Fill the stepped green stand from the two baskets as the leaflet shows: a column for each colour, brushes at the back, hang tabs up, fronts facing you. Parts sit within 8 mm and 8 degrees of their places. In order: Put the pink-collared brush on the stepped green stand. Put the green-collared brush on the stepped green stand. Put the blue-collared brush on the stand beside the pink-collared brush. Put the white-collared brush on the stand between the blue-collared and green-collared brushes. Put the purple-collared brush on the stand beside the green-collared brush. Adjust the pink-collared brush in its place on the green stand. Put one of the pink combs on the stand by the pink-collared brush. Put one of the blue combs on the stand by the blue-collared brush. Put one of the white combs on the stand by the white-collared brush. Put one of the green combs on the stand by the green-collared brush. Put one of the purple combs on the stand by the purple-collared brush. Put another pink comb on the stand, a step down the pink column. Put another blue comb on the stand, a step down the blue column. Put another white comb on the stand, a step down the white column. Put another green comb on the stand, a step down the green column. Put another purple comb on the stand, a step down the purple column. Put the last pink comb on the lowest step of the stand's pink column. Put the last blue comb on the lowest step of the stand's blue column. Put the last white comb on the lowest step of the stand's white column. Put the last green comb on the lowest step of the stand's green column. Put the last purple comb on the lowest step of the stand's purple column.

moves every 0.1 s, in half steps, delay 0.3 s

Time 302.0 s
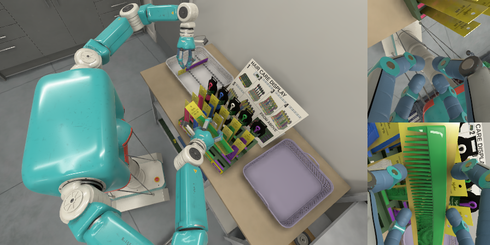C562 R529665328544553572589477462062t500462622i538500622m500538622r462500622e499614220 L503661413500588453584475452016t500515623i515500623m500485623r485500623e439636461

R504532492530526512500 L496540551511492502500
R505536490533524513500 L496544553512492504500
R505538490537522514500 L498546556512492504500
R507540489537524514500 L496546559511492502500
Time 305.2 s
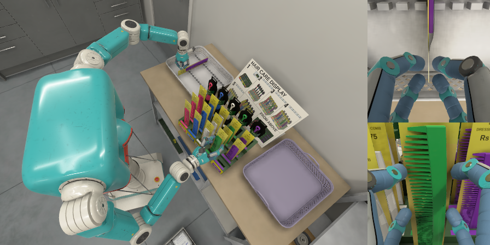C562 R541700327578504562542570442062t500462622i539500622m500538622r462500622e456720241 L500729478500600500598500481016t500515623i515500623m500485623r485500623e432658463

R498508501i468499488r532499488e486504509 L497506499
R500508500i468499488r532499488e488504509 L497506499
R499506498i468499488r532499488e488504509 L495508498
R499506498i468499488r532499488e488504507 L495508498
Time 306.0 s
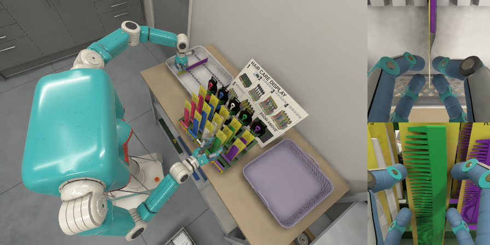C562 R541704327578504562542570442062t500462622i539500622m500538622r462500622e451722245 L499734478500600500598501481016t500515623i515500623m500485623r485500623e431659463

R497504499i468498488r532498488e491502505
Ri468498488r532498488
Ri468498488r532498488
Ri468498488r532498488
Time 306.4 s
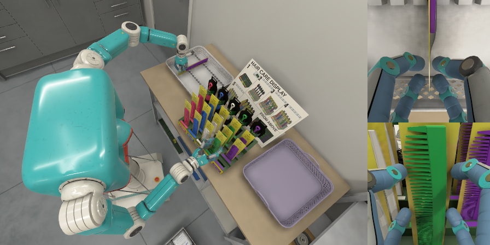C562 R541706327578504562541570442062t500462622i539500622m500538622r462500622e448722246 L499735478499600500598501481016t500515623i515500623m500485623r485500623e431660463

Ri468498488r532498488
R499506498i468498488r532498488 Lt500495500i496500500m500505500r505500500
R499520498i468498488r532498488 L500498500
R499528498i468498487r532498488 Li496500500m500505500r506500500
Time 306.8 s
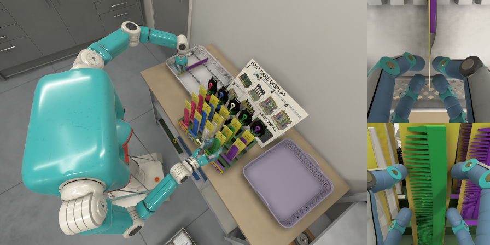C562 R541707327578504562541570442062t500462622i539500622m500538622r462500622e448723247 L499735478500600500598501481016t500515623i515500623m500485623r485500623e431660463

R499524498i468498487r532498488 Lt500495500i495500500m500506500r506500500
R499516498t500511498i483499496m500483497r517499496 L500496500i495500500m500505500r506500500
R500506500t500501500i500500501m500500501r501500500 Lt500495500i495500500m500506499r506500499
Rt500499500i501500500m500501500r499500500 Lt500499500i498500500m500503499r503500499
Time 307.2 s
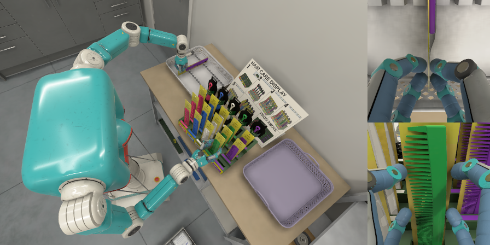C562 R541710327578504562541571443062t500462622i538500622m500538622r462500622e447723247 L499735478500600500598501481007t500510623i512500623m500489623r489500624e432660463

Rt500498500i502500500m500502500r498500500 Lt500491494i488500492m500514491r515500491
Rt500497500i503500500m500503500r497500500 Lt500483488i477500483m500525482r525500481
Rt500492500i507500500m500507500r493500500 Lt500478483i471500475m500531474r532500473
R488498490t500491500i509500500m500509500r491500500 L497486499t500479485i473500478
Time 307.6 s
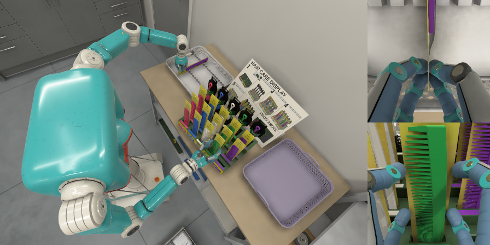C562 R541713327578504562541571443066t500460623i541500623m500540623r460500623e446723247 L499735478500600500598500481003t500508624i509500624m500491625r492500625e432660463

R469498475i506500500m500506500 L497464499t500480485m500529476r530500475
R456480467493498498500t500496500i505500500m500505500r495500500 L499438498
R453448464481494494500i502500500 L499422498
R464422473465488492500e549476426 L499404496
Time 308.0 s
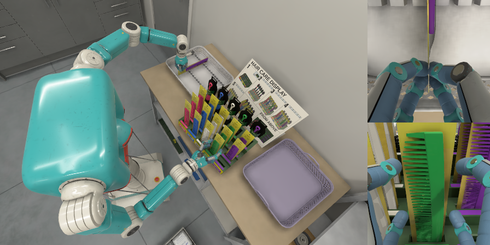C562 R541713326578504562542570442079t500453623i546500623m500546623r454500623e445723246 L499734478499600500598501481000t500506622i506500622m500494623r494500623e431660463

R481410490451484488500e607456426 L500384489497502499500
R496404500444480482500 L502374476494504500500
R499402503444474481500 L501374461489506500500
R499404503444470482500 L501380446487510500500
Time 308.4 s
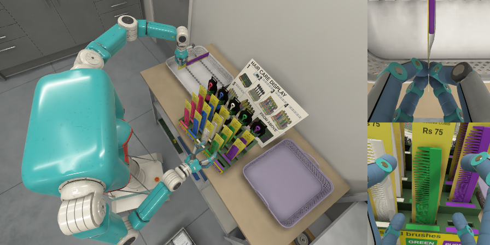C562 R532704320576511564546560435087t500450623i550500623m500550623r449500623e446721234 L499719477500600500598500481000t500506622i506500622m500494623r494500623e429652465

R496404501446468482500e639368465 L503386433485514499500
R498404501448466481500 L503394422480514499500
R498404501450462480500 L503400418480514497500
R501404502454458479500 L503400416480516497500
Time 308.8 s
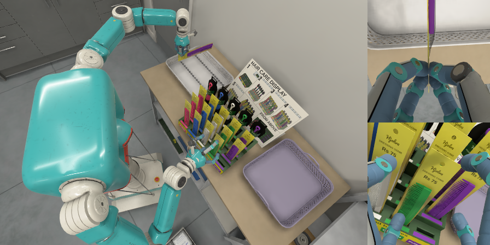C562 R532684320566529569565523427087t500450623i550500623m500551623r449500623e477703223 L499692469500600494597498476000t500506622i506500622m500494623r494500623e427641466

R501402502458456479500 L502400414480516497500
R500402504461454481500 L503404411478516498500
R498406507463450480500 L504408409477516496500e529472485
R498410518466446478500 L505414404478514493500
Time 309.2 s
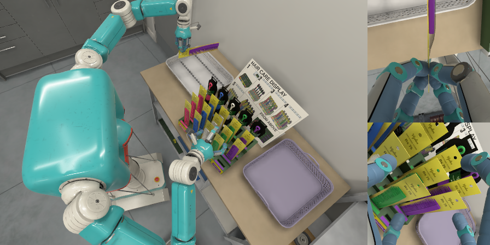C562 R532664320553547571583487446087t500450623i550500623m500551623r449500623e498672218 L500670451500598480594493466000t500506622i506500622m500494623r494500623e430635465

R497416533470444477500 L502422397478514493500
R497426550475442478500 L502434390476516494500
R499436566479442478500 L505444387476516494500
R499452577483444478500 L507456382478514491500
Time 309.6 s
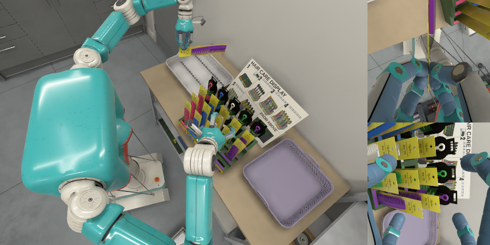C562 R532644322535560572592464485088t500450623i550500623m500551623r449500623e506649222 L501651431500593464589483457000t500506622i506500622m500494623r494500623e435629462

R498468580487452481500 L505466376478514491500
R499486571493464486500 L504476373478514491500
R499504556497478493500 L504488373479512491500
R500512534 L503496377479512491500
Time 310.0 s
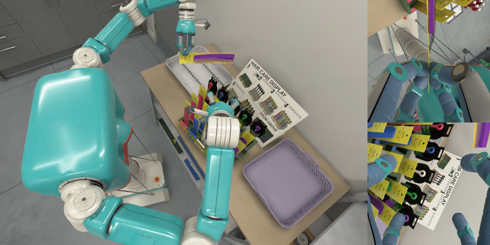C562 R532631336514568572582451530087t500450623i550500623m500551623r449500623e512637240 L502639406500586450582471451000t500506622i506500622m500494623r494500623e444628457

R499506513501498497500 L504498385481510490500
L502498408484508491500
L501498434487506494500
L500498460492504496500
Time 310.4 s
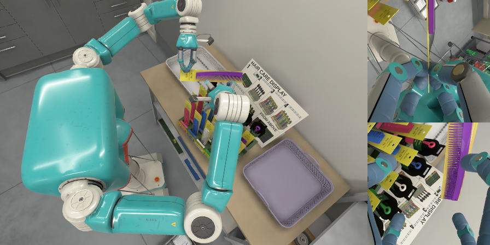C562 R532631348505570571571448546087t500450623i550500623m500551623r449500623e514635253 L504636379500578437575459448000t500506622i506500622m500494623r494500623e454630450

hold
hold
hold
R497508510499500503500 L497498499
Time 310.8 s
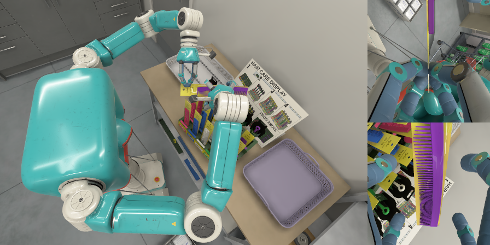C562 R532631348506570571571447546087t500450623i550500623m500551623r449500623e514635253 L504636363500572430570451449000t500506622i506500622m500494623r494500623e460633445

R500520522 L497498499
R500526528499502503500
R500524528499502503500
R498522522499500503500 Li474501480m499528477r530501475
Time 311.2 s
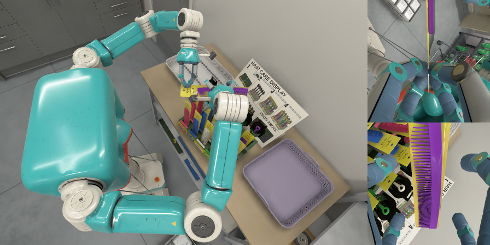C562 R532632349505570571571447547087t500450623i550500623m500551623r449500623e514636254 L504636363500571430570450449000t500506622i506500622m500494623r494500623e460633445

R498516518t500505500i496500500m500496500r505500500
R498508511t500506500i495500500m500495500r506500500
Ri495500500m500495500
Rt500505500i495500500m500495500r505500500
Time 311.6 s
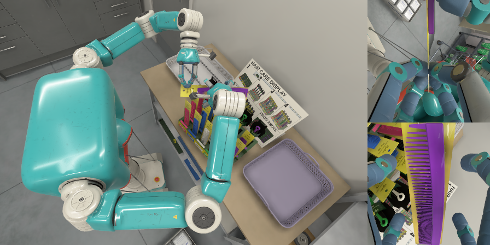C562 R532638355504571570572449547087t500450623i550500623m500551623r449500623e514638258 L504636363500571430570450449000t500506622i506500622m500494623r494500623e460633445

R497498499t500505500i495500500m500495500r505500500
Rt500505500i495500500m500495500r505500500
Rt500505500i495500500m500495500r505500500
Rt500501500i495500500m500495500r505500500
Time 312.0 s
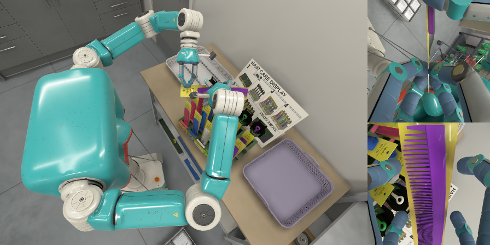C562 R532640356504571571572449547076t500456623i546500623m500546623r455500623e514639259 L504636363500571430570450449000t500506622i507500622m500494623r494500623e460633445

Rt500499500i500500501m500499500r505500500 Lt500485490i480501486m499523484r524501482
Rt500508499i488500498m500488498r512500498 Lt500495497i492500496m500508496r509500495
Rt500518495i475500493m500475493r524500493 L498496501t500501500i501500500m500499500r499500500
Rt500526492i465500487m500465487r533500488 L499494503t500502500i502500500m500498500r498500500
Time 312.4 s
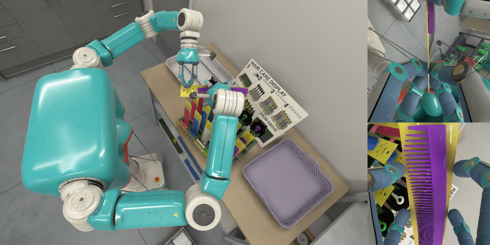C562 R532640356504571571572449547069t500460623i542500623m500542623r459500623e514639259 L505636363500571430570450449000t500506622i507500622m500494623r494500623e460633445

R496496495t500524492m500467488 L498492505t500503499i503500499m500497499r497500499
R491500476 L498478518t500503499i504500499m500497499r497500499
R485506448500502500500t500522493 L496462536t500506500i506500500m500494499r494500499
R478514419501506502500 L488452560i504500501m500495500r494500500
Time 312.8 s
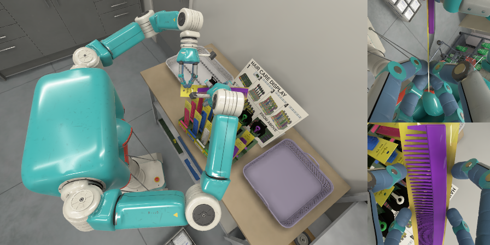C562 R532640356504571571573449547063t500462622i539500623m500539623r462500622e514639259 L505636363500571430570450449003t500508623i509500623m500492623r492500624e460633445

R477526400502514506500 L476450579t500505501i505500501m500494501r494500500
R485542403507532512500 L452476595t500511501i512500501m500488501r488500501
R498552420513550517500 L432508598t500519501i519500501m500481501r481500501e410514568
R508558441517560522500 L428526593500500500500t500519500i520500500m500480500r480500500
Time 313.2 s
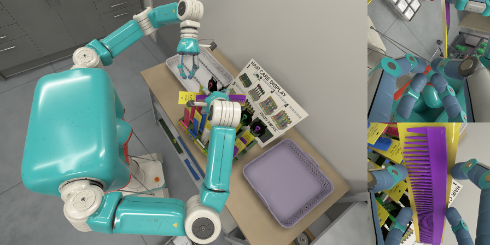C562 R530642346505571571574450545061t500463622i538500623m500537623r464500622e514642249 L504630371500571430570450449013t500514622i513500622m500487622r487500623e457630447

R516560458522564524500 L434528580r486500500
R520562463531564525500 L449522558i508500500
R520562463535562525500 L465514539
R520562463540560526500 L482506520t500501500
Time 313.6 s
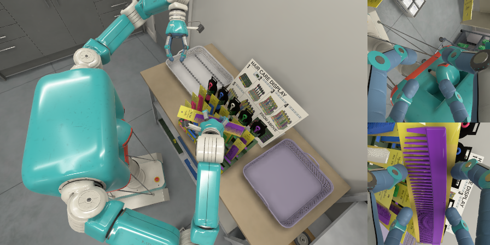C562 R529653329521566572589457513061t500463622i538500623m500537623r464500623e508652228 L492629391500571430570450449046t500531624i529500623m500471623r471500624e440632460

R521562464546558526500
R521562464550552524500
R522562462554550525500i468499488m501470489r530499488
R520562463558546523500i468499488m501470489r530499488
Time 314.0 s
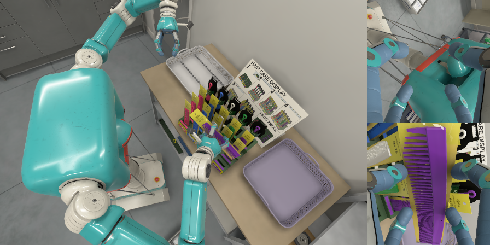C562 R534666321544554572590477462061t500463622i538500623m500537623r464500623e499668218 L484633401500571430570450449059t500536623i536500623m500464623r464500623e429633465

R521562464560542523500i468499488m501470489r530499488
R526562467562536522500i468498488m501470489r530498488
R529558474563532519500i468498488m501470489r530498488
R537552495558524517500i468498488m501470489r530498488
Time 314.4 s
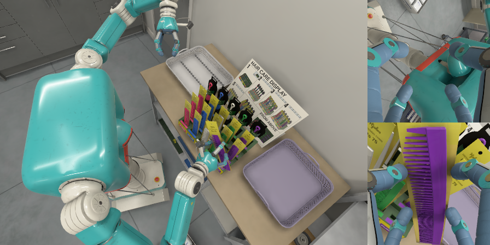C562 R539680313562535570570515430061t500463622i538500623m500537623r464500623e481693215 L484633401500571430570450449060t500537623i536500623m500463623r464500623e429633465

R542540516549518512500i468498488m501470489r530498488e456550572
R540528526535512508500i468498488m501470489r530498488e481532565
R530518523524508506500i468498488m501470489r530498488e494520551
R516506513514504503500i468498488m501470489r530498488e498508529
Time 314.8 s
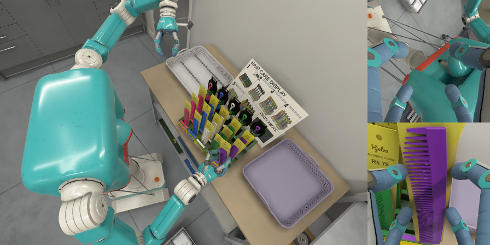C562 R546693308574515565548556433061t500463622i538500623m500537623r464500623e460713225 L484633401500571430570450449060t500537623i536500623m500463623r464500623e429634465

Ri468498488m501470489r530498488e499502509
Ri468498488m502470489r530498488
Ri468498488m502470489r530498488
Ri468498488m502470489r530498488
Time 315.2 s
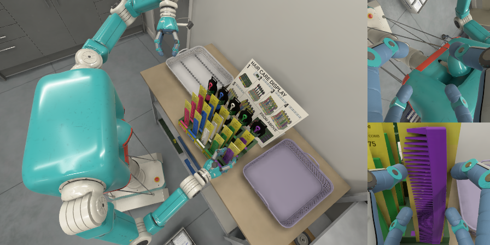C562 R553697312578505562541571442061t500463622i538500623m500537623r464500623e458718236 L484633401500571430570450449060t500537623i536500623m500463623r464500623e429634465

R498498501498500501500i468497488m502470489r530497488
R498500501497500503500i468497488m502470489r530497488
R498500501495500504500i468497488m502470489r530497488
R497500499495500504500i468497488m502470489r530497488
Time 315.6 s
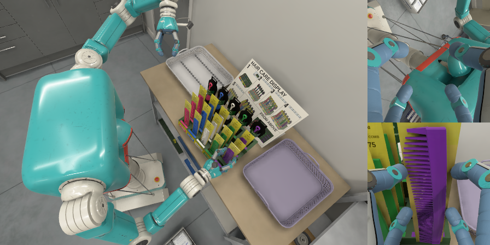C562 R553697312578505562541571443061t500463622i538500623m500537623r464500623e458718236 L484633401500571430570450449060t500537623i536500623m500463623r464500623e429634465

R497500499495500504500i468497488m502470489r530497488
R497500499497500503500i468497488m502470489r530497488
R498500501498500505500i468497488m502470489r530497488
R498502501498500505500i468497488m502470489r530497488
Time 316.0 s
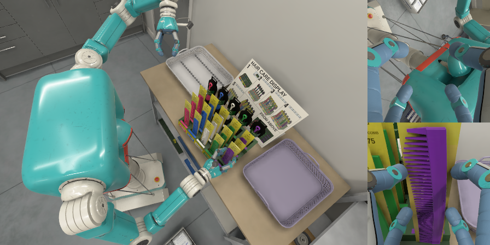C562 R553698312578509562539570440061t500463622i538500623m500537623r464500623e458718236 L484633401500571430570450449060t500537623i536500623m500463623r464500623e429634465

R498500501497500503500i468497488m502470489r530497488
R498500501497500503500i468497488m502470489r530497488
R497504499497500503500i468497488m502470489r530497488
R497506499i468497488m502470489r530497488
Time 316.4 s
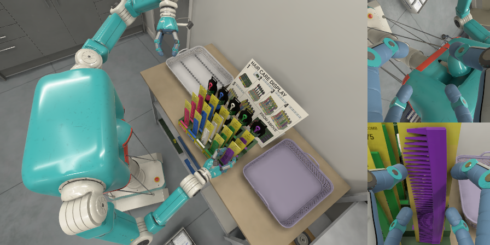C562 R553699312578513562537570439061t500463622i538500623m500538623r464500623e459717236 L484633401500571430570450449060t500537623i536500623m500463623r464500623e429634465

R498508501i468497488m502470489r530497488
R498508501i468497488m502470489r530497488
R500508500i468497488m502470489r530497488
R499508498i468497488m502470489r530497488
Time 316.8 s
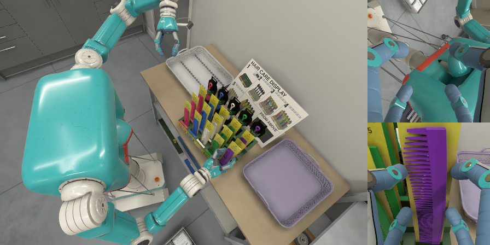C562 R552700312577516561535570437061t500463622i538500623m500538623r464500623e459717236 L484633401500571430570450449060t500537623i536500623m500463623r464500623e429634465

R497506499i468496488m502470489r530496488
R497506499i468496488m502470489r530496488
R498508501i468496488m502470489r530496488
R500508500i468496488m503470489r530496488
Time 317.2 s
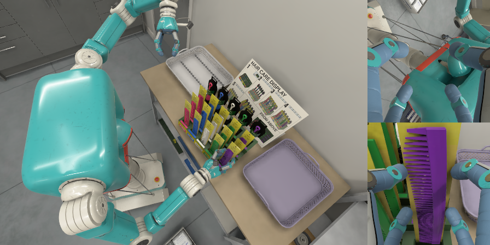C562 R553703312577516561535570437061t500463622i538500623m500538623r464500623e458718236 L484633401500571430570450449060t500537623i536500623m500463623r464500623e429634465

R500508500i468496488m503470489r530496488
R500506500i468496488m503470489r530496488
R497506499i468496488m503470489r530496488
R497506499i468496488m503470489r530496488
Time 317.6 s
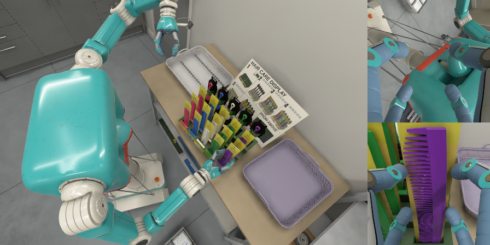C562 R552705312577516561535570437061t500463622i538500623m500538623r464500623e458718236 L484633401500571430570450449060t500537623i536500623m500463623r464500623e429634465

Ri468496488m503470489r530496488
R500500500i468496488m503470489r530496488
Ri468496488m503471489r530496488
Ri468496488m503471489r530496488
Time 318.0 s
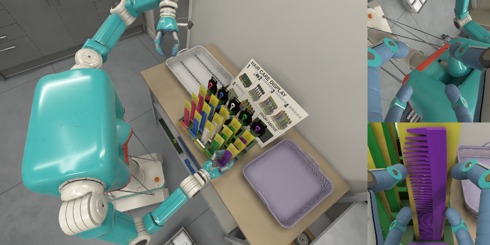C562 R552707312577516561535570437061t500463622i538500623m500538623r464500623e457718236 L484633401500571430570450449060t500537623i536500623m500463623r464500623e429634465

Ri468496488m503471489r530496488
Ri468496488m503471489r529496488
R497504499i468496488m503471489r529496488
R497516499i468496488m503471489r529496488
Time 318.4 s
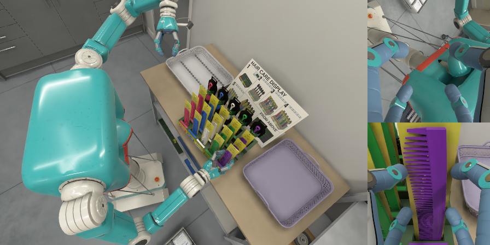C562 R552707312577516561535570437061t500463622i538500623m500538623r464500623e457718236 L484633401500571430570450449060t500537623i536500623m500463623r464500623e429634465

R498524501502500499500i468496488m503471489r529496488
R500522500i468496488m503471489r529496488
R500516500t500511497i483498496m502485496r516498496
R497506499t500501500i499500500m500499500r501500500
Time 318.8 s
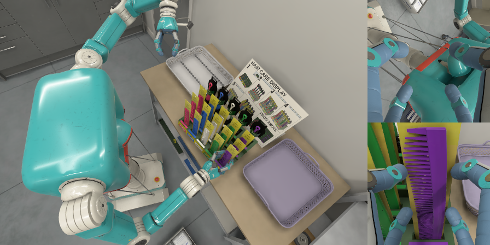C562 R552709312577516561535570437061t500463622i538500623m500538623r464500623e456718236 L484633401500571430570450449060t500537623i536500623m500463623r464500623e429634465

R498502501t500499500i501500500m500502500r498500500
Rt500498500i502500500m500503500r497500500
Rt500497500i503500500m500505500r495500500
Rt500493500i507500500m500509500r490500500
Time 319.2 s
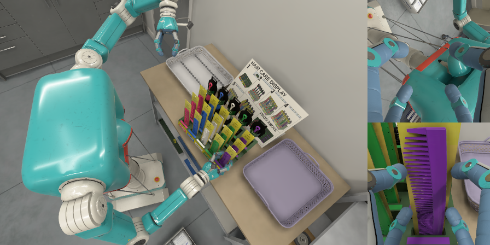C562 R552713312577515562535570438062t500462622i539500623m500538623r463500623e455719236 L484633401500571430570450449060t500537623i536500623m500463623r464500623e429634465

R488496492t500490500i509500500m500509500r490500500
R470496477t500493500i506500500
R450494459t500497500i502500500
R435486445e442496443
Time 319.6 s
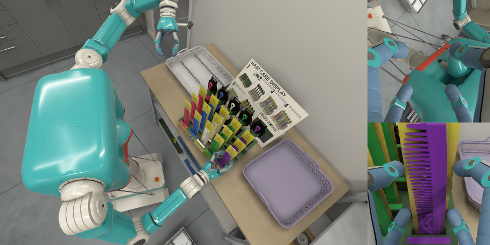C562 R552713312577515562536570438071t500457623i544500623m500542623r459500623e455719236 L484633401500571430570450449060t500537623i536500623m500463623r464500623e429634465

R427470442e438488436
R430450443
R439444452
R455454466
